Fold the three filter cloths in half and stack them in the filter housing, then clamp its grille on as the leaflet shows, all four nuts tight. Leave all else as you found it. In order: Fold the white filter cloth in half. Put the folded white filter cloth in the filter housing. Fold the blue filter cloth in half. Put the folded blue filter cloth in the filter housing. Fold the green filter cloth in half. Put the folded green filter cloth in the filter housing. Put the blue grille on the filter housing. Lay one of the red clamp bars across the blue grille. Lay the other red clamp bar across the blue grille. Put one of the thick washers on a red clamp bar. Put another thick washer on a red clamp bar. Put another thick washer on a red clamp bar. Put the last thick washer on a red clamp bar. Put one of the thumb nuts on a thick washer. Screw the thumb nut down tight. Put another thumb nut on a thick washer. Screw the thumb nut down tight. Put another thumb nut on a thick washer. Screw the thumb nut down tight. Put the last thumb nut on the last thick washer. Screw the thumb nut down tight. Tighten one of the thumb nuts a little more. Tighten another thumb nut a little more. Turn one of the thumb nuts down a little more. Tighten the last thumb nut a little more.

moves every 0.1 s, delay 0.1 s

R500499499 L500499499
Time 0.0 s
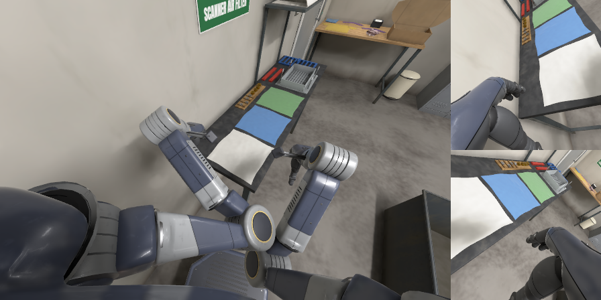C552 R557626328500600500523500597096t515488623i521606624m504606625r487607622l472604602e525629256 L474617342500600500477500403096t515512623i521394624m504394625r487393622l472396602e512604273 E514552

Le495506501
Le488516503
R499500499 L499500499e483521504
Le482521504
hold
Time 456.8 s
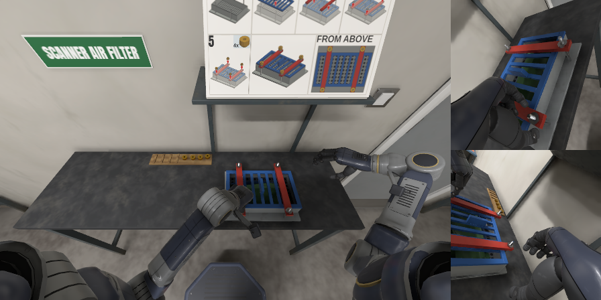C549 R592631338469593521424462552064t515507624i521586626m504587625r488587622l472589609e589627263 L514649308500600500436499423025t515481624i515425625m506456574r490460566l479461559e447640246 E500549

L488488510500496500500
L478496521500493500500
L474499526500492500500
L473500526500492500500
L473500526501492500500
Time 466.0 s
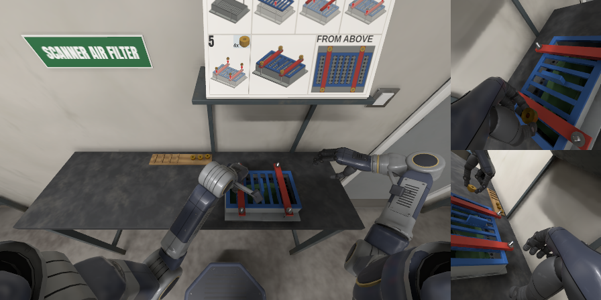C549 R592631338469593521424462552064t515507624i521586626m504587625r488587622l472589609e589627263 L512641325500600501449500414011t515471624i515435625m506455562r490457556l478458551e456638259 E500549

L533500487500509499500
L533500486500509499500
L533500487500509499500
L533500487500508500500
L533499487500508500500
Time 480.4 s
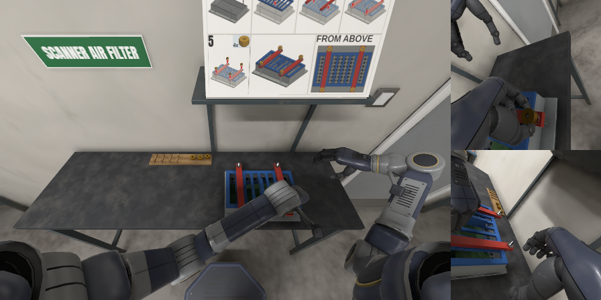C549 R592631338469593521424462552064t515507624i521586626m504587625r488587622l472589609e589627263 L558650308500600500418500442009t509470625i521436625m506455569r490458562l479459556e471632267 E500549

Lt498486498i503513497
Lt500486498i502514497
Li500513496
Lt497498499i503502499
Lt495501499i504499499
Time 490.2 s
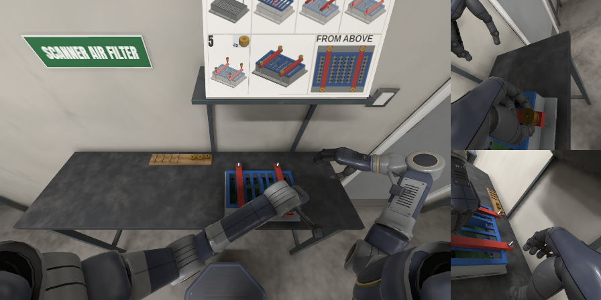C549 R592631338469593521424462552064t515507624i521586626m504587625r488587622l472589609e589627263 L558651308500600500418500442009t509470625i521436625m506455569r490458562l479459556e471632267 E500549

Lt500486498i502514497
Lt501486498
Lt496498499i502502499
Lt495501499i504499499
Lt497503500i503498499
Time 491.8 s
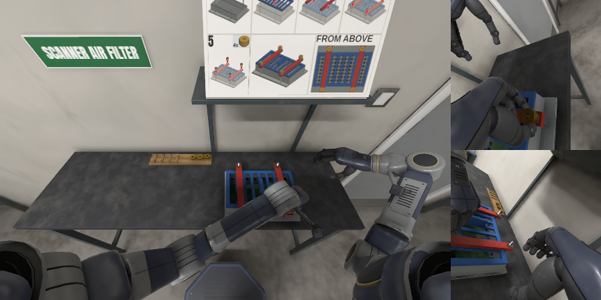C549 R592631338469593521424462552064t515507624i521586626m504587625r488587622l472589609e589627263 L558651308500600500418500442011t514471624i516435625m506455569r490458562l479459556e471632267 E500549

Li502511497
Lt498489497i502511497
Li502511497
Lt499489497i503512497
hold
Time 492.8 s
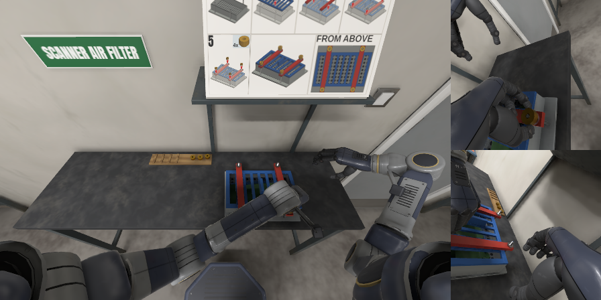C549 R592631338469593521424462552064t515507624i521586626m504587625r488587622l472589609e589627263 L558651308500600500418500442015t508474624i521432625m506455569r490458562l479459556e471632267 E500549

Lt505502500i495499500
Lt505501500i495499500
Lt504498500i497502500
Lt502493499i499507499
Lt501488498i500512498
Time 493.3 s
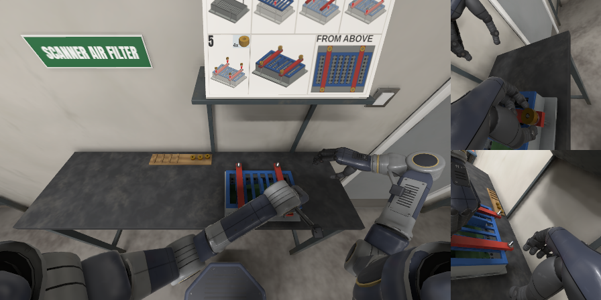C549 R592631338469593521424462552064t515507624i521586626m504587625r488587622l472589609e589627263 L558651308500600500418500442017t514475624i516431625m506455569r490458562l479459556e471632267 E500549

Lt501487498i501512498
Lt499488498i502512498
hold
L499500499t499489497
Lt499489497
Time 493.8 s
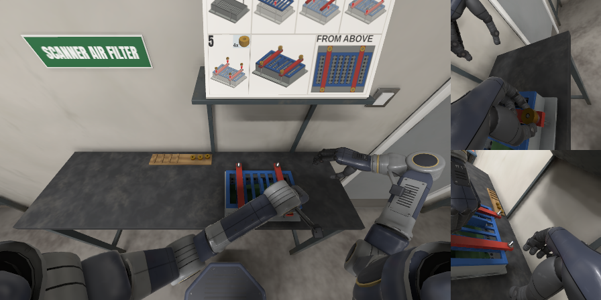C549 R592631338469593521424462552064t515507624i521586626m504587625r488587622l472589609e589627263 L558651308500600500418500442012t514472625i516434625m506455569r490458562l479459556e471632267 E500549

hold
Li502511497
hold
Lt499489497
hold
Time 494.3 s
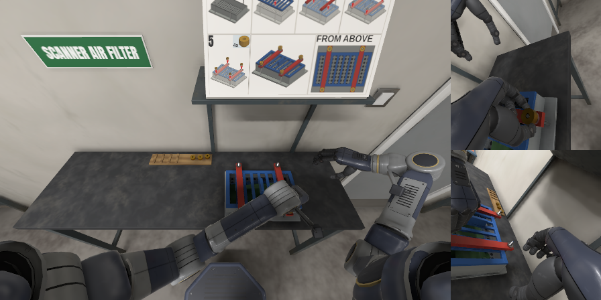C549 R592631338469593521424462552064t515507624i521586626m504587625r488587622l472589609e589627263 L558651308500600500418500442012t512472625i517434625m506455569r490458562l479459556e471632267 E500549

Lt502492498i501507498
Lt501500499i501500499
Lt500504500i501496500
Lt500503500i500497500
Lt501502500i499498500
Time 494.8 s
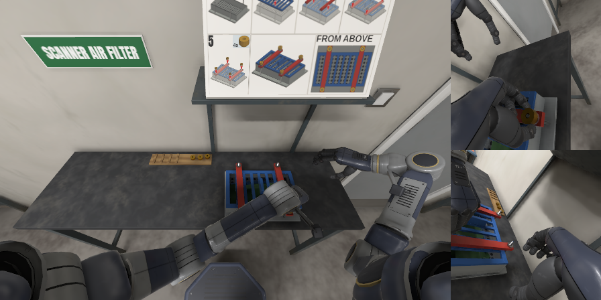C549 R592631338469593521424462552064t515507624i521586626m504587625r488587622l472589609e589627263 L558651308500600500418500442014t512473624i518432625m506455569r490458562l479459556e471632266 E500549

Lt502501500i498499500
Lt503501500
Lt499500500i501500500
Lt501500500i499500500m500501503r500501501l500500501
Lm500501505r500502504l500501503
hold
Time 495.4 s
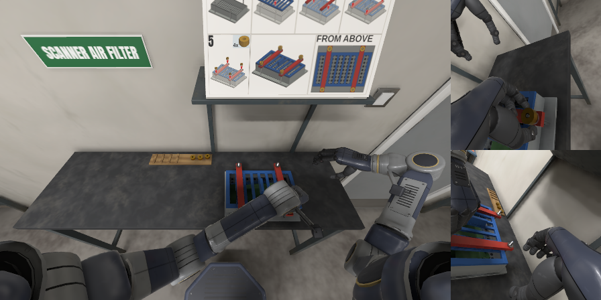C549 R592631338469593521424462552064t515507624i521586626m504587625r488587622l472589609e589627263 L558651308500600500418500442017t514475624i516430625m506456571r490459562l479460557e471632266 E500549

Lt501495500i500504500r500501503l500501502
Li500504500
Li500504500
Lt500501500i500504500
Lt500496499i500503499
Lt501492498i501507498m500500497r500500497l500500498
Lt501490498i501507498l501500497
Li501507498m500500497r500500497
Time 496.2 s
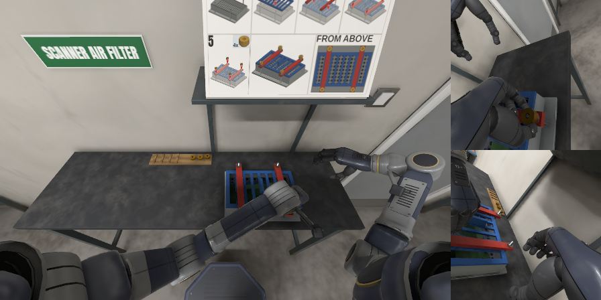C549 R592631338469593521424462552064t515507624i521586626m504587625r488587622l472589609e589627263 L558651308500600500418500442012t515472624i515434625m506456573r490460565l478461559e471632266 E500549

Lm500500497r500500497l501499497
Lm500500497r500500497
Lt500492498m500500497r500500497l500500498
Lm500500497r500500497l500500498
hold
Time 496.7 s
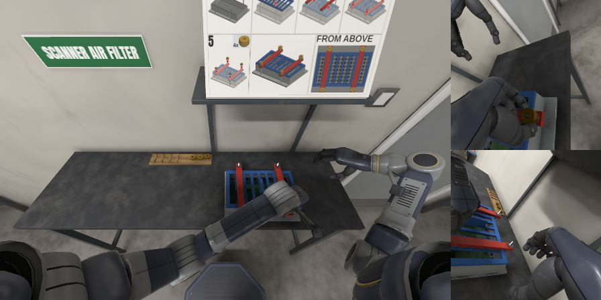C549 R592631338469593521424462552064t515507624i521586626m504587625r488587622l472589609e589627263 L558651308500600500418500442011t515471624i515434625m507456568r490460560l479460554e471632266 E500549

Lm500500497r500499498l500499498
hold
hold
Lm500499498r499499499l500499499
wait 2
Lr500499499
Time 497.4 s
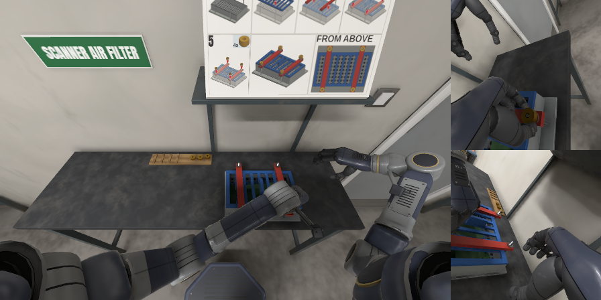C549 R592631338469593521424462552064t515507624i521586626m504587625r488587622l472589609e589627263 L558651308500600500418500442012t515471624i515434625m507455563r490458556l478458551e471632266 E500549

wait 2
Lt501496499i501504499m500500501r500501501l500500501
Lt500504500i500496500m500500502r500501502l500501502
Lt500505500i500495500m500500503r500501503
Li499496500r500500503l501500502
Lt501502500m500500502l501500502
Lt502500500m500500502r500500502
Lt502499500i500501500
Lt501495500i500505500m500500502l500500501
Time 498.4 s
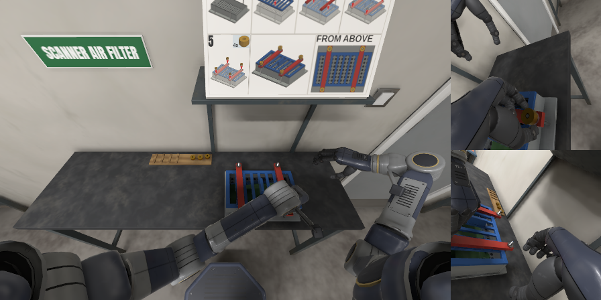C549 R592631338469593521424462552064t515507624i521586626m504587625r488587622l472589609e589627263 L558651308500600500418500442019t516476624i515429625m507455567r490459561l479459555e471632267 E500549

Lt500490499i501510499r500500501
Lt500487498i502513498
Lt498489498i502511498
Lt497490498m500500501l500500501
Lt496490497i503510497r500500501
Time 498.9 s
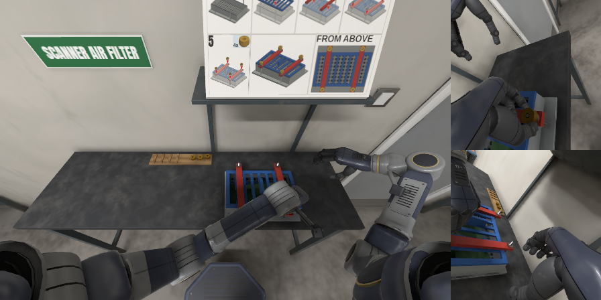C549 R592631338469593521424462552064t515507624i521586626m504587625r488587622l472589609e589627263 L558651308500600500418500442011t516471625i516434625m507455568r490459562l478459556e471632267 E500549

L499500499t495489497i504511497
Lt495488498i505511497
Lt495487498i505512497
Lt496486498i504512497
Lt498486498i502513497
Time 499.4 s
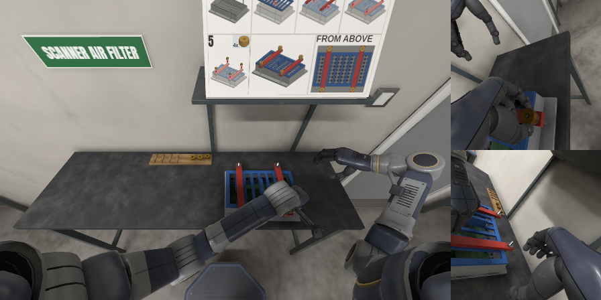C549 R592631338469593521424462552064t515507624i521586626m504587625r488587622l472589609e589627263 L558651308500600500418500442008t507469625i524437625m507456569r490459563l478459557e471632267 E500549

Lt500486498i500512497
Lt496498500i503502500
Lt495501500i505499500
Lt496502500i504497500
Lt501505500i499495500
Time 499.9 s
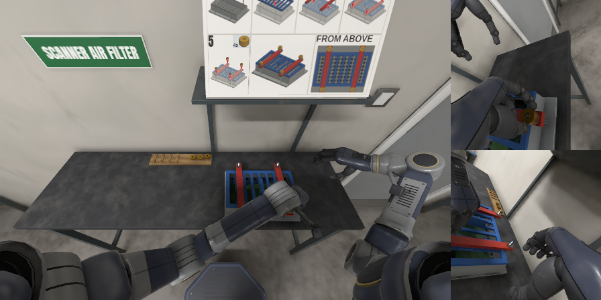C549 R592631338469593521424462552064t515507624i521586626m504587625r488587622l472589609e589627263 L558651308500600500418500442004t499466625i531439625m507456569r490459563l478459557e471632266 E500549

Lt509508500i492492500
Lt515508500i485492500
Lt516506500i486495500
Lt510500499i492501499
Lt504493499i498508499
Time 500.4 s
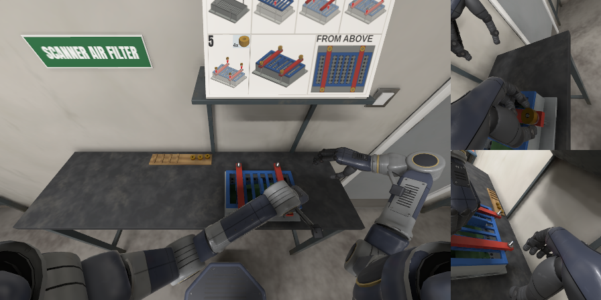C549 R592631338469593521424462552064t515507624i521586626m504587625r488587622l472589609e589627263 L558651308500600500418500442017t515475625i516429625m507456569r490459563l478459557e471632266 E500549

Lt501488498i501512498
Lt498489498i501512498
Lt497490498
Lt496490497i502510497
Lt496489497i504510497
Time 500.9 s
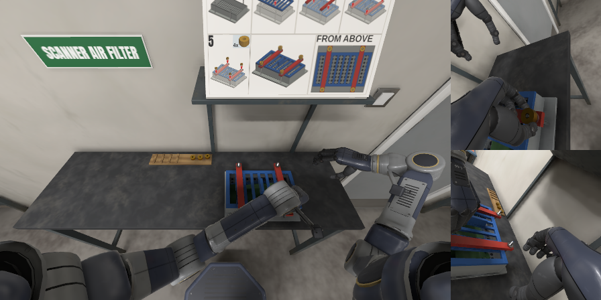C549 R592631338469593521424462552064t515507624i521586626m504587625r488587622l472589609e589627263 L558651308500600500418500442011t515471624i515435625m507456569r490459563l478459557e471632267 E500549

Lt495488497i505511497
Lt495487498i505512497
Lt496486498i505512497
Lt497486498i503513497
Lt499486498i501513497
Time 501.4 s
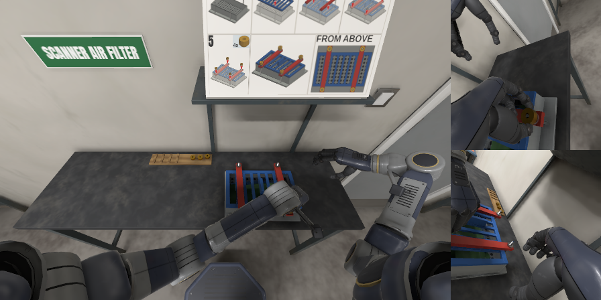C549 R592631338469593521424462552064t515507624i521586626m504587625r488587622l472589609e589627263 L558651308500600500418500442007t506468625i525437625m507456569r490459563l478459557e471632267 E500549

Lt496497500i503503500
Lt495500500i504500500
Lt495502500i504498500
Lt498503500i501496500
Lt506507500i495493500
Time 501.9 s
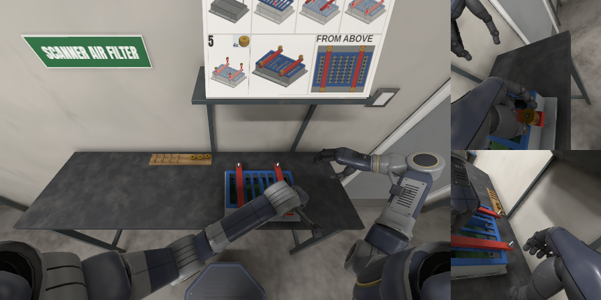C549 R592631338469593521424462552064t515507624i521586626m504587625r488587622l472589609e589627263 L558651308500600500418500442005t498467625i532438625m507456569r490459563l478459557e471632266 E500549

Lt514508500i488492500
Lt517507500i485494500
Lt512502499i489499500
Lt506495499i495505499
Lt502490498i500511498
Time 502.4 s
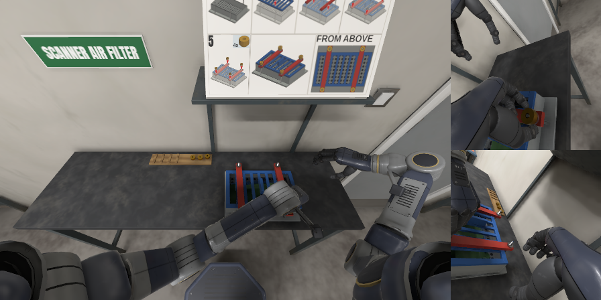C549 R592631338469593521424462552064t515507624i521586626m504587625r488587622l472589609e589627263 L558651308500600500418500442016t516474624i515430625m507456569r490459563l478459557e471632266 E500549

Lt500488498i501513498
Lt498490498
Lt497490498i502510498
Lt496490498i504510497
Lt495489498i505511497
Lt495488498i506511497
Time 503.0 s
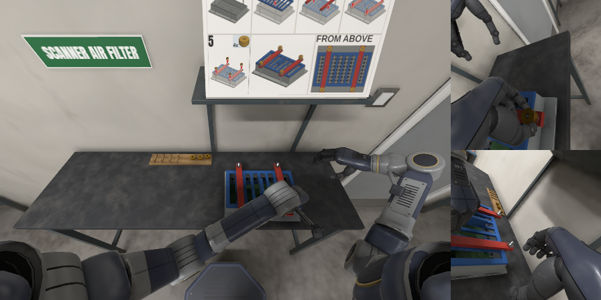C549 R592631338469593521424462552064t515507624i521586626m504587625r488587622l472589609e589627263 L558651308500600500418500442011t513471625i517435625m507456569r490459563l478459557e471632267 E500549

Lt496486498i505512497
Lt497486498i504513497
Lt498486498i501513497
Lt500486498i499512497
Lt496499500i503501500
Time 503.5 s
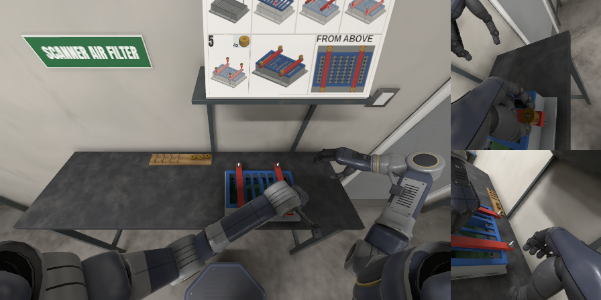C549 R592631338469593521424462552064t515507624i521586626m504587625r488587622l472589609e589627263 L558651308500600500418500442004t504466625i528439625m507456569r490459563l478459557e471632267 E500549

Lt495502500i505498500
Lt497503500
Lt502506500i497494500
Lt510508500i489492500
Lt516508500i484492500
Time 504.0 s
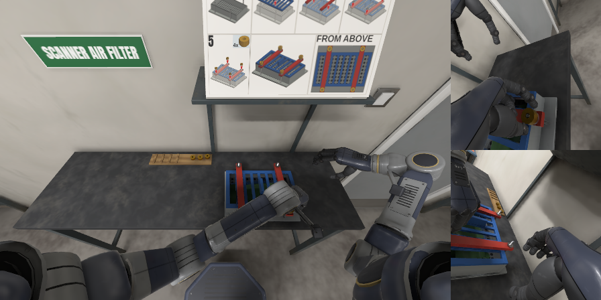C549 R592631338469593521424462552064t515507624i521586626m504587625r488587622l472589609e589627263 L558651308500600500418500442009t500469625i530435625m507456569r490459563l478459557e471632266 E500549

Lt515504499i487497499
Lt509498499i494503499
Lt503492498i499509498
Lt501488498i501512498
Lt498489498i501511498
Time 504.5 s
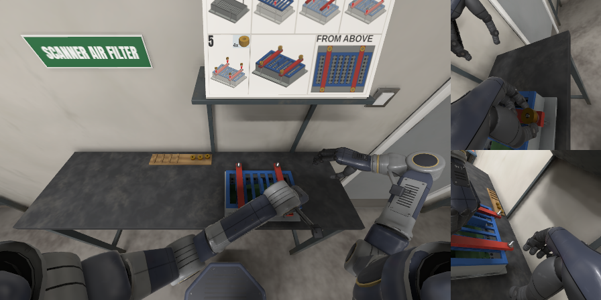C549 R592631338469593521424462552064t515507624i521586626m504587625r488587622l472589609e589627263 L558651308500600500418500442012t516471624i515434624m507456569r490459563l478459557e471632266 E500549

hold
Lt497490498i503510498
Lt496489497i505511497
Lt495488497i506511497
Lt495487498i505512497
L499500499t496486498i504513497
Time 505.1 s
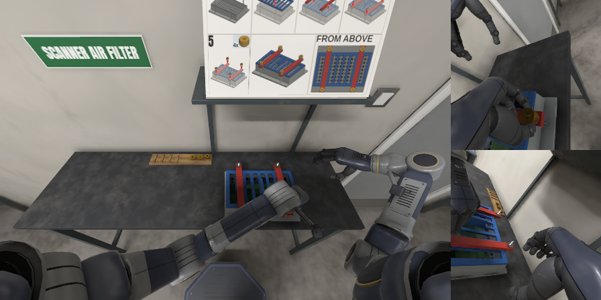C549 R592631338469593521424462552064t515507624i521586626m504587625r488587622l472589609e589627263 L558651308500600500418500442010t511471624i520435625m507456569r490459563l478459557e471632267 E500549

Lt497486498i502513497
Lt499486498i500513497
Lt496497500i502502500
Lt496501500i504499500
Lt496502500i504498500
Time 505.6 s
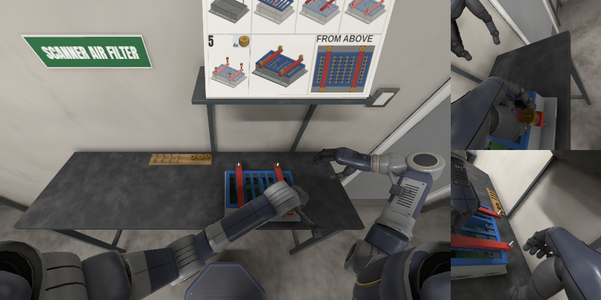C549 R592631338469593521424462552064t515507624i521586626m504587625r488587622l472589609e589627263 L558651308500600500418500442002t501465624i529440625m507456569r490459563l478459557e471632266 E500549

Lt500505500i500496500
Lt507508500i493493500
Lt514509500i486492500
Lt516506500i485494500
Lt511501500i491500500
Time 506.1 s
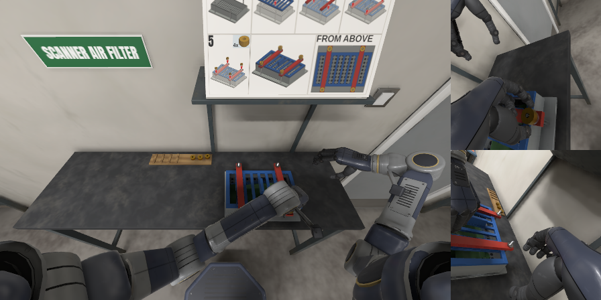C549 R592631338469593521424462552064t515507624i521586626m504587625r488587622l472589609e589627263 L558651308500600500418500442016t509474624i521431625m507456569r490459563l478459557e471632266 E500549

Lt505494499i497507499
Lt502488498i501512498
Lt501488498i501512498
Lt498490498
Lt497490497i502510497
Lt496489498i504511497
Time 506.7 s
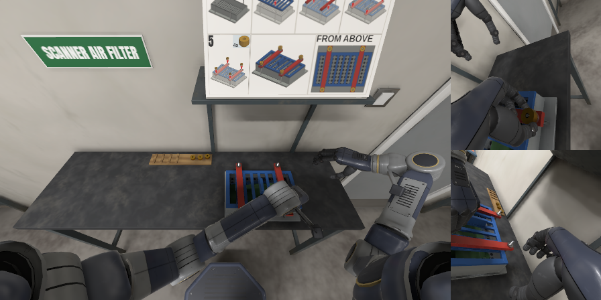C549 R592631338469593521424462552064t515507624i521586626m504587625r488587622l472589609e589627263 L558651308500600500418500442011t515471624i515434625m507456569r490459563l478459557e471632266 E500549

Lt495489498i505511497
Lt495487498i506512497
Lt496486498i505513497
Lt497486498i503513497
Lt499486498i501513497
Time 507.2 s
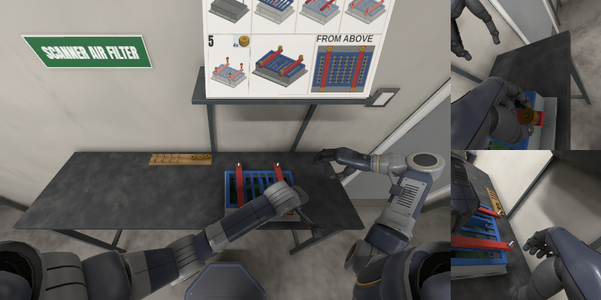C549 R592631338469593521424462552064t515507624i521586626m504587625r488587622l472589609e589627263 L558651308500600500418500442007t506468625i525437625m507456569r490459563l478459557e471632266 E500549

Lt501487498
Lt496499500i504501500
Lt495502500i505498500
Lt497504500i503497500
Lt504507500i497494500
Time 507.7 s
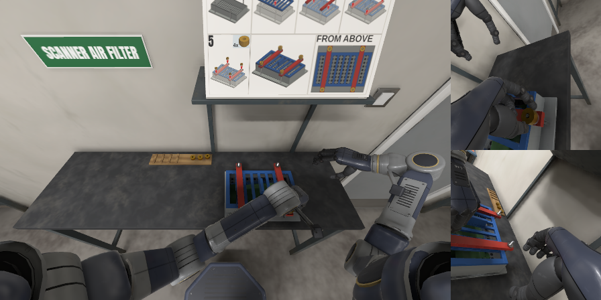C549 R592631338469593521424462552064t515507624i521586626m504587625r488587622l472589609e589627263 L558651308500600500418500442004t498466625i532438625m507456569r490459563l478459557e471632266 E500549

Lt512508500i489492500
Lt516507500i484493500
Lt513503499i487497499
Lt507497499i494504499
Lt503491498i500510498
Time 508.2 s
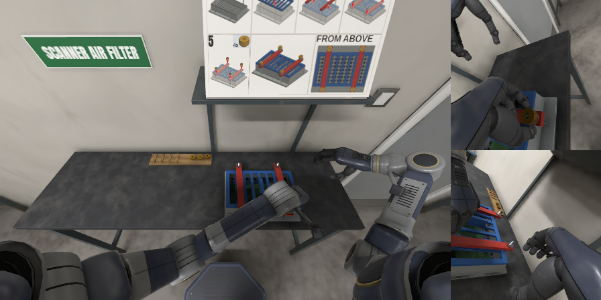C549 R592631338469593521424462552064t515507624i521586626m504587625r488587622l472589609e589627263 L558651308500600500418500442017t514475625i516430625m507456569r490459563l478459557e471632266 E500549

Lt501488498i501513498
Lt498490498i501511498
Li502510498
Lt497490498i504510498
Lt496489498i505511497
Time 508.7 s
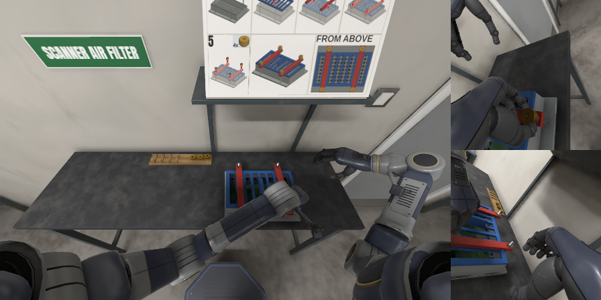C549 R592631338469593521424462552064t515507624i521586626m504587625r488587622l472589609e589627263 L558651308500600500418500442011t515471624i516434625m507456569r490459563l478459557e471632266 E500549

Lt495488498i505511497
Lt495487498i504512497
Lt496486498i503513497
Lt498486498i502513497
Lt500486498i500513497
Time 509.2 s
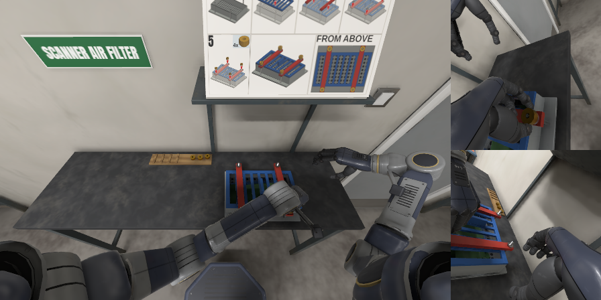C549 R592631338469593521424462552064t515507624i521586626m504587625r488587622l472589609e589627263 L558651308500600500418500442005t504467625i526438625m507456569r490459563l478459557e471632266 E500549

Lt496498500i503502500
Lt495501500i505499500
Lt496503500i504498500
Lt501505500i499495500
Lt509508500i491492500
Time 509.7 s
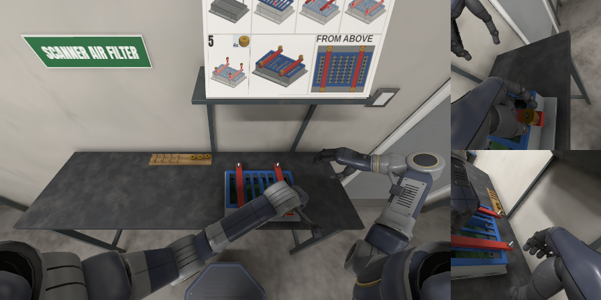C549 R592631338469593521424462552064t515507624i521586626m504587625r488587622l472589609e589627263 L558651308500600500418500442005t497467625i532438625m507456569r490459563l478459557e471632266 E500549

Lt516508500i486492500
Lt516506500i486495500
Lt510500499i492502499
Lt504493498i498508498
Lt501488498i501513498
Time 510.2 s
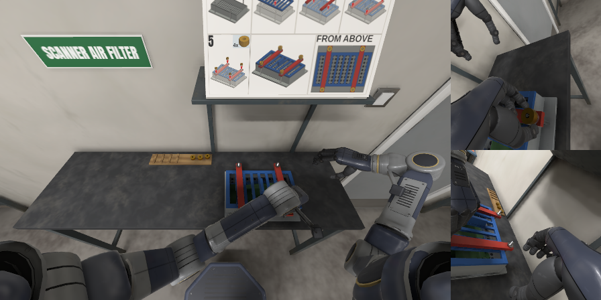C549 R592631338469593521424462552064t515507624i521586626m504587625r488587622l472589609e589627263 L558651308500600500418500442014t517473624i515433625m507456569r490459563l478459557e471632266 E500549

Lt498489498i502511498
Lt497490498i501510498
L499500499t497490498i502510498
Lt496489497i504511497
Lt495488498i505511497
Lt495487498i505512497
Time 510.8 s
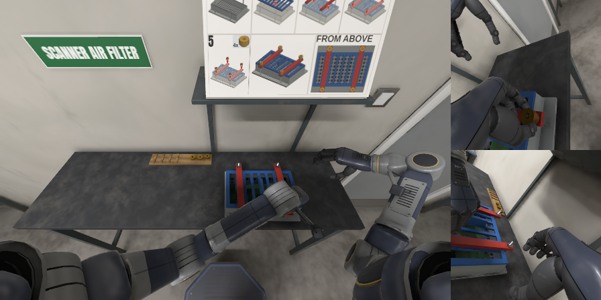C549 R592631338469593521424462552064t515507624i521586626m504587625r488587622l472589609e589627263 L558651308500600500418500442011t513471624i518435625m507456569r490459563l478459557e471632267 E500549

Lt496486498i504512497
Lt497486498i503513497
Lt499486498i501513497
Lt496497500i504503500
Lt496500500i504500500
